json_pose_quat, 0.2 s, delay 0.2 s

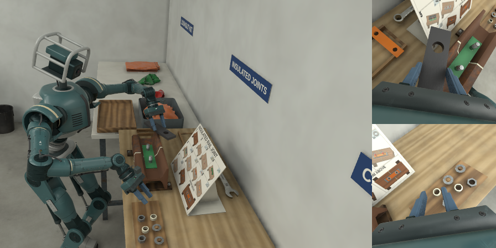R 584 -305 112, 72 -10 -69, -14 -99 0, 36. L 486 208 192, 45 -35 -82, -60 -80 1, 58. Base. Camera 890 -1324 1018, -15 88 -45, 97 21 9
{"right": {"position": [0.584, -0.305, 0.112], "rotation": [0.025, 0.918, -0.064, 0.392], "gripper": 0.036}, "left": {"position": [0.486, 0.208, 0.192], "rotation": [0.098, 0.906, -0.300, 0.283], "gripper": 0.058}, "base": [0.000, 0.000, 0.000]}

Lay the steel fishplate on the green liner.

{"right": {"position": [0.583, -0.306, 0.112]}, "left": {"position": [0.472, 0.122, 0.194], "rotation": [0.141, 0.851, -0.427, 0.269], "gripper": 0.045}}
